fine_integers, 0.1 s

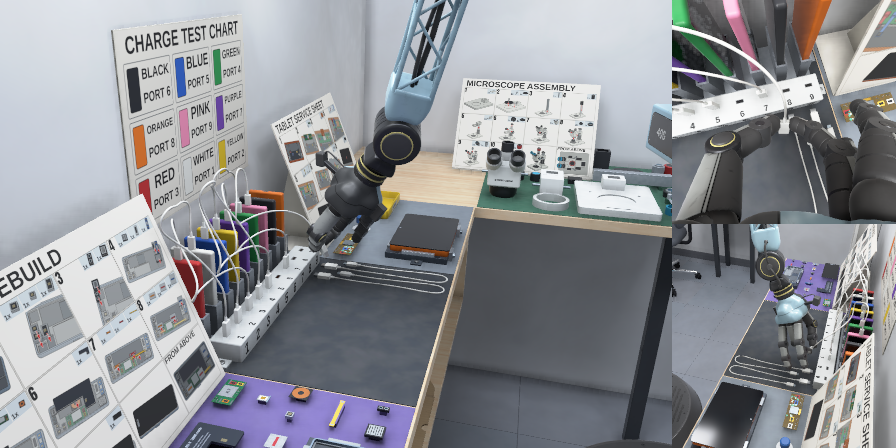R 753 -104 94, 49 -27 -83, -48 -88 0, 9, tips 0 -16 175, 30 94 176, 0 16 178, -30 95 176. Base. Camera 640 1054 574, 7 -93 -36, -100 -8 1
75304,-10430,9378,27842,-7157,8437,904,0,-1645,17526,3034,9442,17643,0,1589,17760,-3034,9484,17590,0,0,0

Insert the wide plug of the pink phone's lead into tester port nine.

75135,-12930,9662,26486,-7408,10349,0,0,739,16339,3034,9492,17658,0,-2096,15668,-3034,9494,17582,-5,1,-1
